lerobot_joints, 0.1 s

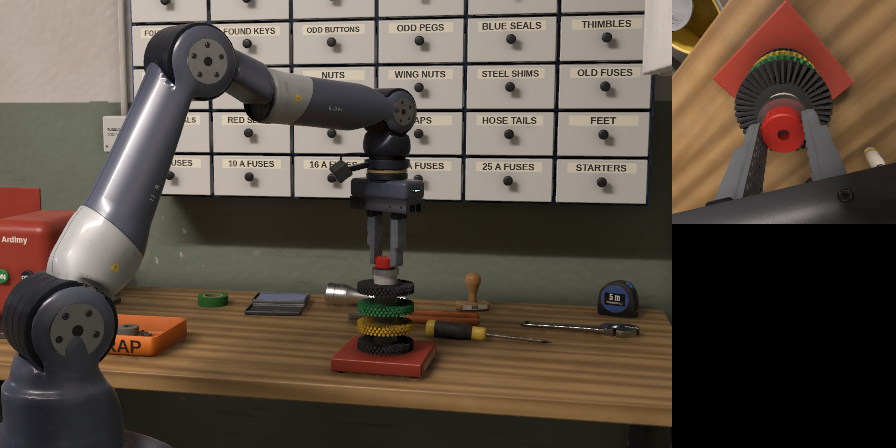R joints 28 35 61 0 84 169, 517 -239 170, 0 0 -100, 28 96 0, 30. Torso joints 448. Camera -778 -781 406, 89 43 -13, 44 -90 0
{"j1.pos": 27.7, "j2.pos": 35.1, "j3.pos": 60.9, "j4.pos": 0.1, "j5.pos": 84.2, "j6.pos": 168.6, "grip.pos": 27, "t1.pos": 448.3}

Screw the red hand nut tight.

{"j1.pos": 27.8, "j2.pos": 35.2, "j3.pos": 60.6, "j4.pos": 0.1, "j5.pos": 84.4, "j6.pos": 168.5, "grip.pos": 41, "t1.pos": 448.3}
